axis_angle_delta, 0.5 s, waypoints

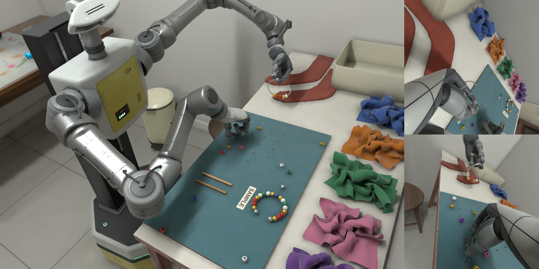R 530 79 22, 1 1 -100, 68 73 2, 0, tips 18 40 122, 19 64 123, 7 47 74, -11 43 65. L 603 308 139, 1 -98 -17, -58 -14 80, 1, tips 17 -39 134, 17 -63 135, 7 -49 68, -11 -47 60. Camera 888 -717 786, -41 64 -65, 89 45 -11

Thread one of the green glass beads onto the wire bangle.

right position: 3.3 5.3 6.3; rotation: 0.21 -0.91 0.35 10.0; thumb: 0.0 0.7 -0.2; index: 0.1 -0.7 -0.3; middle: 0.0 0.0 -0.5; ring: 0.0 0.1 -0.4
left position: 0.0 0.0 0.0; gripper: 0.0; thumb: 0.7 -1.5 -0.5; index: 0.3 1.7 -0.7; middle: 0.0 0.0 0.0; ring: 0.0 0.0 0.0
